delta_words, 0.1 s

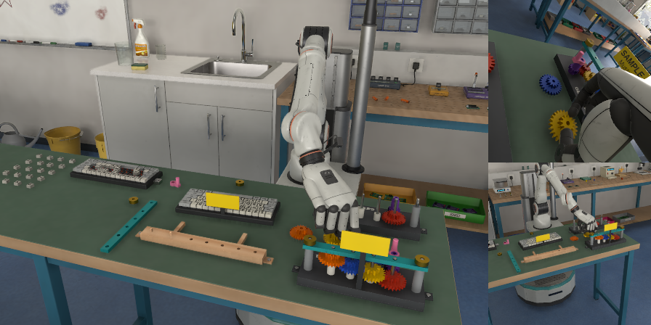R 229 627 919, 2 100 -4, 45 -4 -89, 13, tips 24 41 155, 25 88 157, 9 63 94, -14 59 83, -31 58 76. Base. Camera 1513, 0 41 91, 100 0 0

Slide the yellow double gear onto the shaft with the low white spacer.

R right 25 up 31 away 17 tipaway 0 close 13t501504499i501496499m500499500r500500500l501500501 B500500500
